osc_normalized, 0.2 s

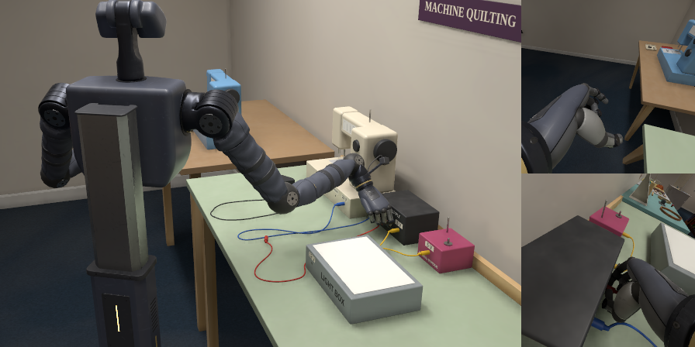R 359 -691 31, 16 -25 -96, -85 -53 0, 0, tips 15 37 106, 18 57 108, 6 46 62, -10 43 56, -22 42 51. L 535 169 194, 54 -31 -79, -50 -87 0, 48, tips 15 -4 124, 15 -89 125, 6 -43 74, -10 -40 66, -21 -39 60. Base. Camera -1442 -675 894, 91 20 -36, 21 -98 -1

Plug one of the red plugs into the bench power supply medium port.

[-0.021, 0.020, -0.004, -0.004, 0.002, 0.018, 1.00, 0.000, 0.000, 0.000, 0.000, 0.000, 0.000, 0.000, 0.000, 0.000, 0.000, 0.000, 0.000, 0.000, 0.000, 0.000, 0.000, 0.000, 0.000, 0.000, 0.000, 0.000, 0.00, 0.000, 0.000, 0.000, 0.000, 0.000, 0.000, 0.000, 0.000, 0.000, 0.000, 0.000, 0.000, 0.000, 0.000, 0.000, 0.000, 0.000, 0.000]
